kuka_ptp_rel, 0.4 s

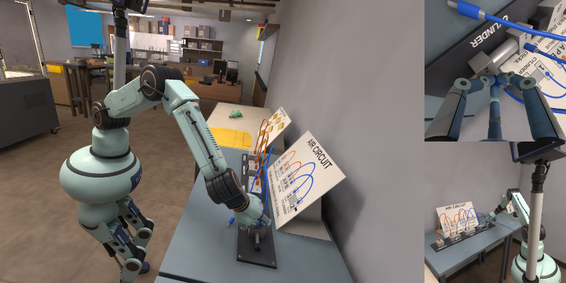R joints 43 50 78 63 49 -107, 573 -335 72, 59 30 -75, 71 25 66, 8, tips 0 -9 144, 13 5 145, -12 6 145. Torso joints 291. Base. Camera 351 -835 572, 7 91 -41, 99 -3 10

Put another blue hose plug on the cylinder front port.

PTP_REL {A1 -1.10, A2 -2.38, A3 1.14, A4 -3.65, A5 -2.83, A6 4.49}
GRIP(13.1)
SET_thumb({thumb_x 0.0, thumb_y -4.7, thumb_z 0.9})
SET_index({index_x 10.4, index_y 3.1, index_z 3.4})
SET_middle({middle_x -10.3, middle_y 4.2, middle_z 3.3})
